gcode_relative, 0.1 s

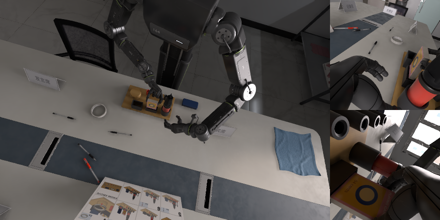R 307 44 128, 91 22 -35, -24 97 -1, 54, tips 11 0 105, 20 67 105, 5 67 105, -8 36 47, -19 35 43. L 347 183 116, -59 -53 -62, -74 65 15, 58, tips 13 -4 105, 20 -75 105, 5 -75 105, -8 -33 55, -18 -33 50. Base. Camera 679 180 935, -41 -6 -91, -44 89 14

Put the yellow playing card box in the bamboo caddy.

T1 G91 G1 X0.3 Y0.1 Z-3.7 A0.0 B0.0 C0.0 S40.0
T2 G91 G1 X0.0 Y0.0 Z0.0 A0.0 B0.0 C0.0 S58.2
